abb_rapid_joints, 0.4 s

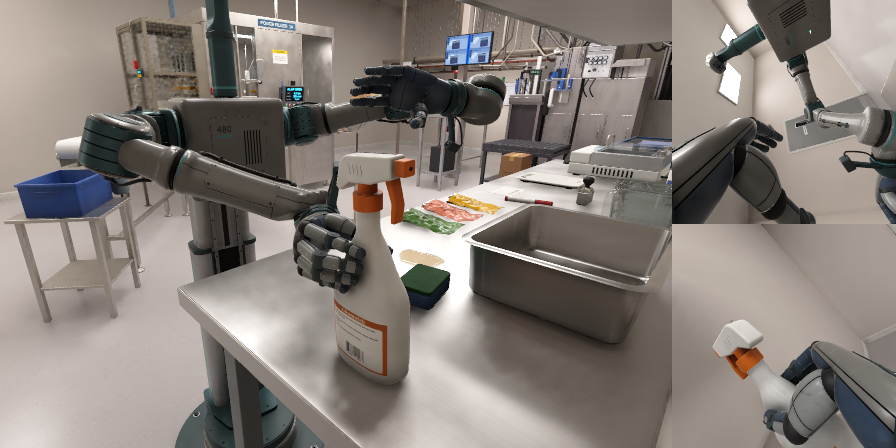R joints 94 22 68 83 -30 105 -22, 743 -93 156, 98 19 -6, 20 -97 16, 34, tips 16 17 122, 20 65 123, 3 66 123, -13 65 120, -28 63 108. L joints 111 49 70 73 47 -97 -130, 567 86 303, 36 -92 -17, 86 40 -32, 93, tips 15 10 122, 21 -104 119, 4 -105 123, -12 -105 120, -28 -102 98. Torso joints 786. Camera 1050 -343 329, -78 54 -33, 57 82 0
T_ROB_R: MoveAbsJ [94.2,21.5,67.7,83.1,-30.2,104.6,-22.0], vmax, fine, tool0;
T_ROB_R: g_MoveTo 33.8;
T_ROB_R: Set_thumb [15.8,16.5,122.2];
T_ROB_R: Set_index [19.7,64.9,123.0];
T_ROB_R: Set_middle [3.3,65.7,123.4];
T_ROB_R: Set_ring [-13.1,65.0,119.8];
T_ROB_R: Set_little [-28.5,63.0,108.2];
T_ROB_L: MoveAbsJ [111.3,48.5,69.6,73.5,47.2,-96.9,-129.9], vmax, fine, tool0;
T_ROB_L: g_MoveTo 93.1;
T_ROB_L: Set_thumb [15.1,9.9,121.8];
T_ROB_L: Set_index [21.4,-103.8,118.8];
T_ROB_L: Set_middle [3.7,-104.9,122.6];
T_ROB_L: Set_ring [-12.3,-105.2,119.5];
T_ROB_L: Set_little [-28.4,-101.7,98.3];
Set_torso [786.4];

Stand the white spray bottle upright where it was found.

T_ROB_R: MoveAbsJ [94.1,21.6,67.6,83.3,-30.2,104.7,-21.8], vmax, fine, tool0;
T_ROB_R: g_MoveTo 19.1;
T_ROB_R: Set_thumb [15.8,37.5,117.3];
T_ROB_R: Set_index [20.7,53.9,121.0];
T_ROB_R: Set_middle [4.3,60.7,121.4];
T_ROB_R: Set_ring [-13.1,62.0,118.8];
T_ROB_R: Set_little [-29.5,63.0,108.2];
T_ROB_L: MoveAbsJ [111.3,48.4,69.7,73.3,47.3,-97.0,-129.8], vmax, fine, tool0;
T_ROB_L: g_MoveTo 92.6;
T_ROB_L: Set_thumb [15.2,10.2,121.8];
T_ROB_L: Set_index [21.1,-104.1,118.6];
T_ROB_L: Set_middle [3.7,-105.8,123.1];
T_ROB_L: Set_ring [-12.2,-104.9,119.5];
T_ROB_L: Set_little [-28.5,-101.9,98.4];
